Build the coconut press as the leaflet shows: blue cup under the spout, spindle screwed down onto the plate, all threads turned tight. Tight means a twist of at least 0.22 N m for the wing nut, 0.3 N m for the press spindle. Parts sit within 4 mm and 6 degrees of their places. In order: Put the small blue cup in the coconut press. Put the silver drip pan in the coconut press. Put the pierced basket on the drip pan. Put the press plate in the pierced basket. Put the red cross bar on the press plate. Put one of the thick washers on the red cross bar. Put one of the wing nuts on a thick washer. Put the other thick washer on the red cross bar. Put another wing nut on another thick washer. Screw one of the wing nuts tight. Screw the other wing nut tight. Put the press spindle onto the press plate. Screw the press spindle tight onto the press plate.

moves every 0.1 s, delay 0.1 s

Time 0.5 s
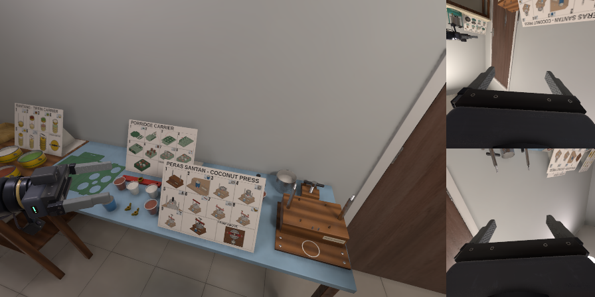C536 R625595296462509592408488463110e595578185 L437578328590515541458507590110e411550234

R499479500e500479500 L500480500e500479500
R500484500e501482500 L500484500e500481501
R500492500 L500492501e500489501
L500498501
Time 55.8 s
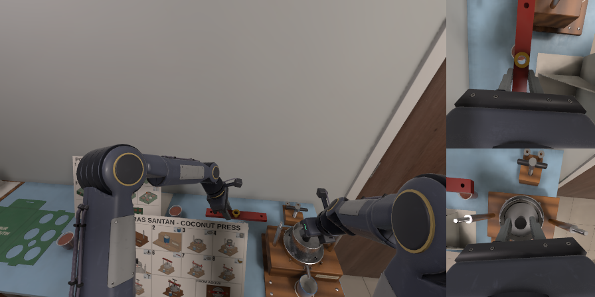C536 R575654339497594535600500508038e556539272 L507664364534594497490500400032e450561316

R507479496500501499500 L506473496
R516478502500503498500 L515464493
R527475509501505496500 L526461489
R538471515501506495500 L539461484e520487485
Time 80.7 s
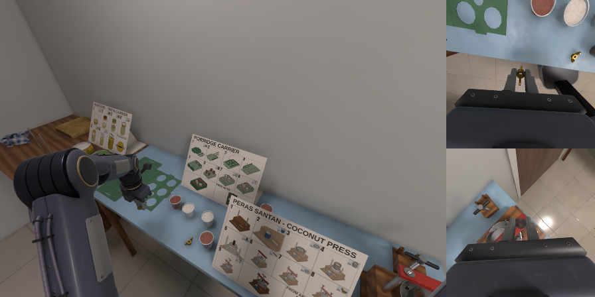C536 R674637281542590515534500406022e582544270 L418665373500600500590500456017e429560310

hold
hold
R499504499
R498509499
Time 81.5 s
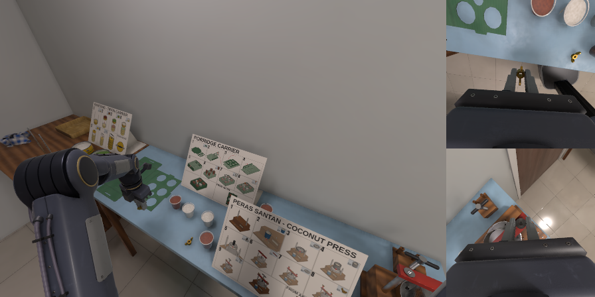C536 R674642281542590515534500406022e585545270 L418665373500600500590500456017e429560310

R500505499
hold
hold
R499500499501500500513
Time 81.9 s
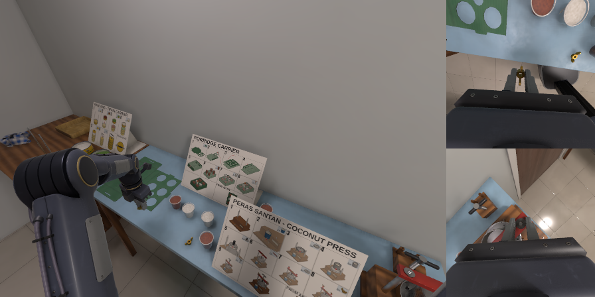C536 R674645281542589515534500406022e586546271 L418665373500600500590500456017e429560310

hold
R500500499500500500500
R500500499
R500498499
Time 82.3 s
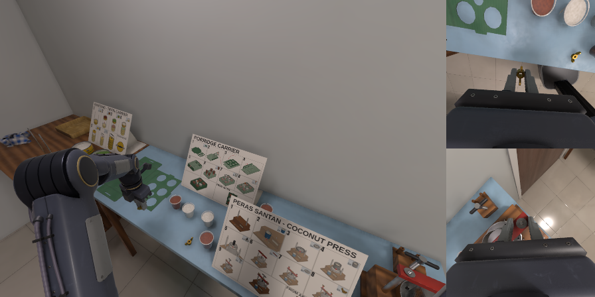C536 R673645281542589516534501406032e586546270 L418665373500600500590500456017e429560310

R496491498
R493482496
R491468496
R490457498e473489495
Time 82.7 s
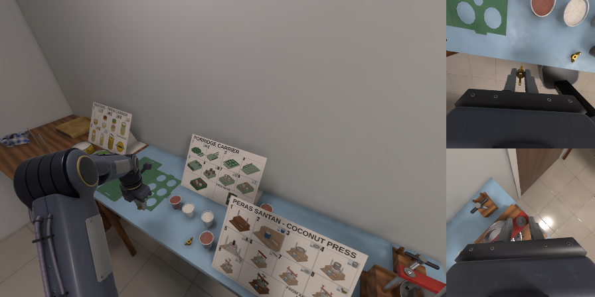C536 R672642280542589515534500406035e583544268 L418665373500600500590500456017e429560310

R485453502500499501500e467492507
R478455507501498502500e464495513
R465464512501497503500
R452476517502496504500
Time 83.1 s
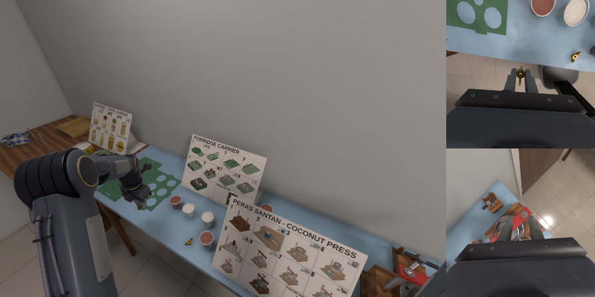C536 R666622281541590517535501406035e569540269 L418665373500600500590500456017e429560310

R443490520502495505500
R440501521502495505500
R440509521503495506500
R441512520503495506500
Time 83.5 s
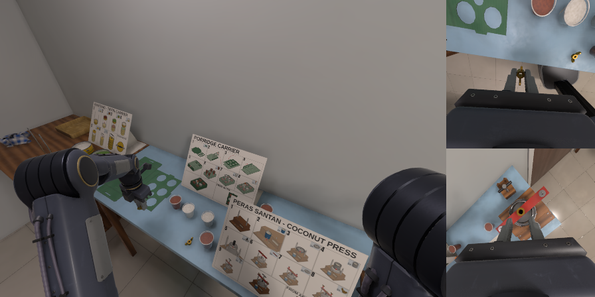C536 R643617290534592521541506409035e548540274 L418665373500600500590500456017e430560310

R440514521502494505500
R440514521502494505500
R440514521503495505500
R441514521503495505500
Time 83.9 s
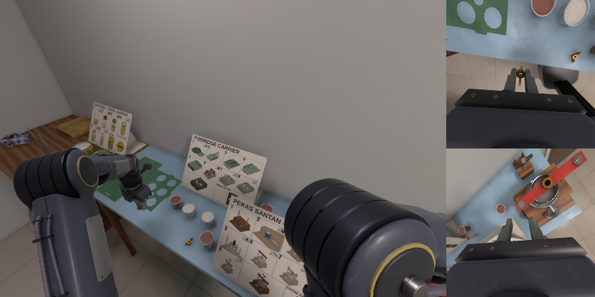C536 R617622299525593527548512413035e529544273 L418665373500600500590500456017e430560310

R441514520503495505500
R440514521503495505500
R440514521502495505500
R442514520501495504500
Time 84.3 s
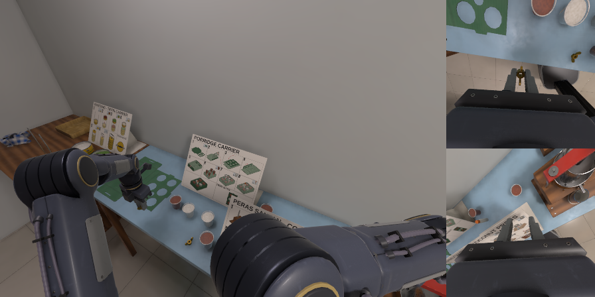C536 R591629308517593533553519417035e510550266 L418665373500600500590500456017e430560310

R441514521500495504500e466523483
R441514521499495504500e468525484
R441514521498495503500e472525484
R441514521497495502500e475525485
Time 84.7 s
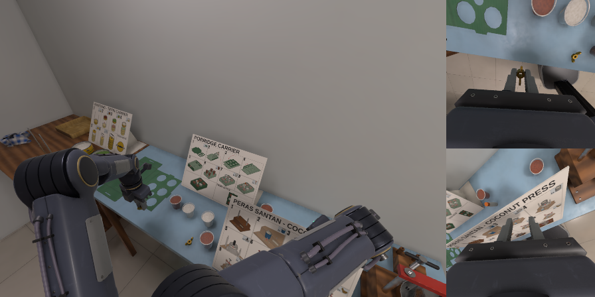C536 R566635318510594533557522421035e495560258 L418665373500600500590500456017e430560310

R442514521496495502500e478524489
R441514521495495502500e481524493
R442513521494496502500e484522497
R441513521494496501500e487520501
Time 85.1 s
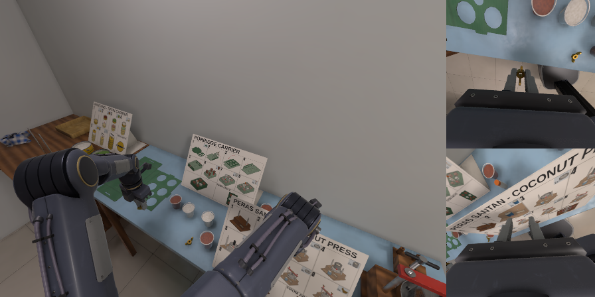C536 R540641327507596528562518424035e485572253 L418665373500600500590500456017e430560310

R441514521494496501500e489519505
R441514521493496502500e492516510
R442514521493495502500e494516515
R442514522494495502500e495516518
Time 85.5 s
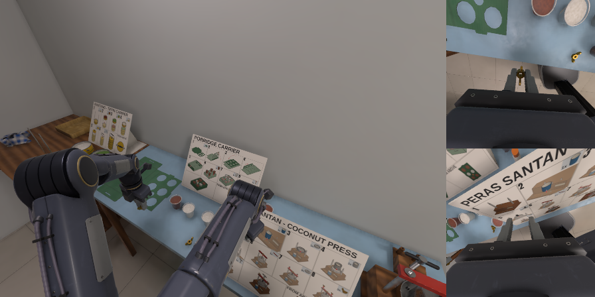C536 R515647336505598518566511426035e480580254 L418665373500600500590500456017e430560310

R442516521494496502500e496516521
R443518521494496502500e497517525
R445524520494496502500e498521529
R447532519494496502500e500524531
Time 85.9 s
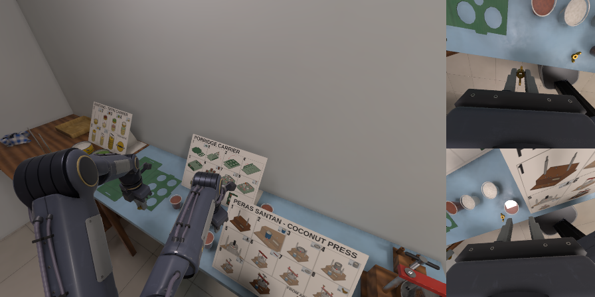C536 R490654345503600509571505429035e478588262 L418665373500600500590500456017e430560310

R455541516495497502500e500528531
R463549514496497502500e502528530
R475552509e503523525
R487548505499499501500e504517519
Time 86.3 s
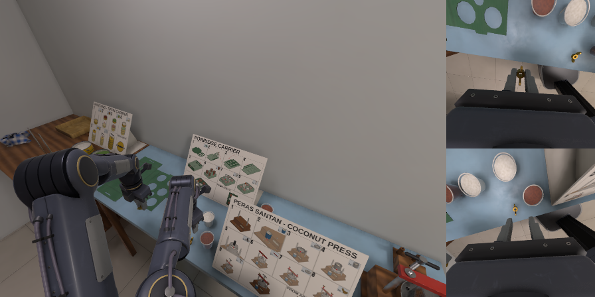C536 R470671352501600501574500433035e478599275 L418665373500600500590500456017e430560310

R495536502
R499525501
R500513499
R501504499500500501500
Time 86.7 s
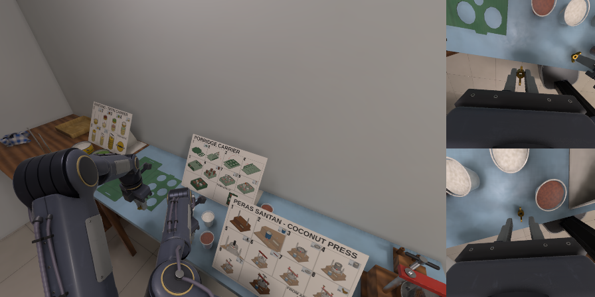C536 R466687354501600500575499433035e479606280 L418665372500600500590500456017e430560310

hold
hold
hold
hold
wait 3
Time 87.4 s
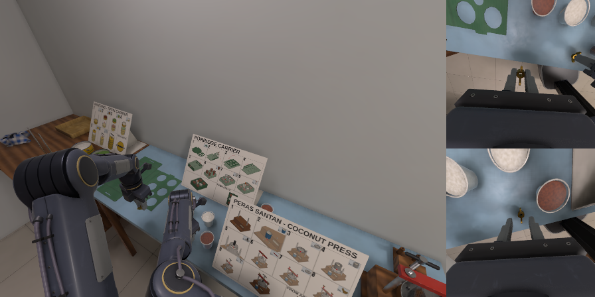C536 R466688354500600500575500433035e479606280 L418665372500600500590500456017e430560310

R501506498
R502513498
R502519498e503503507
R501520498
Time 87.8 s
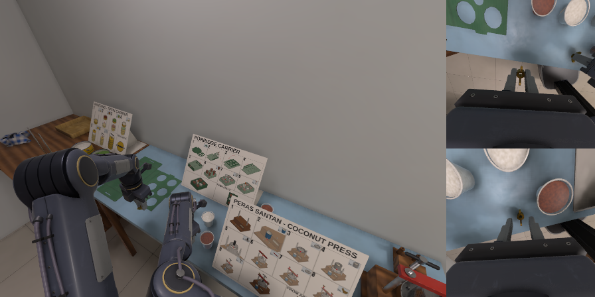C536 R466691354500600500575500433035e479607280 L418665372500600500590500456017e430560310

R500516499
R500513499
R501506499
R501502499
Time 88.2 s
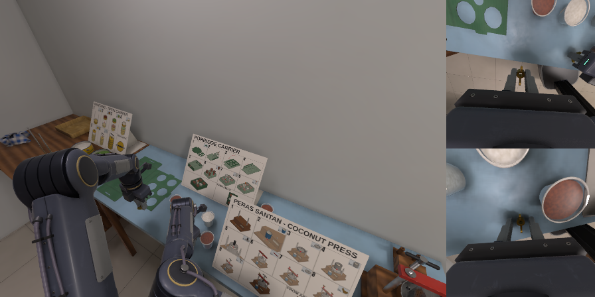C536 R466699354500600500574500433035e479609283 L418664372500600500590500456017e430560310

hold
R501499499500500500474
hold
hold
hold
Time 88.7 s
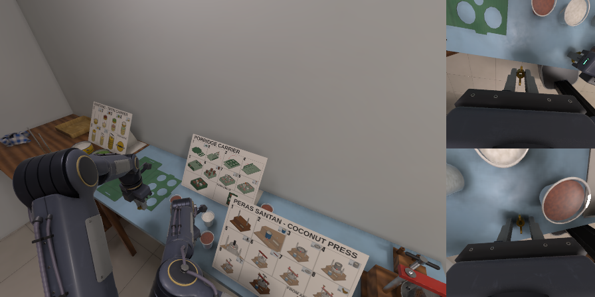C536 R466699354500600500574500433035e479609283 L418664372500600500590500456017e430560310

hold
hold
hold
hold
R501490499
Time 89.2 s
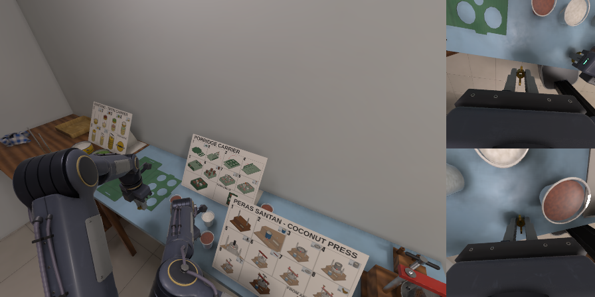C536 R466699354500600500574500433017e479609283 L418665372500600500590500456017e430560310

R501479499
R502466498
R505455497e501476491
R514448492500497500500e502467485
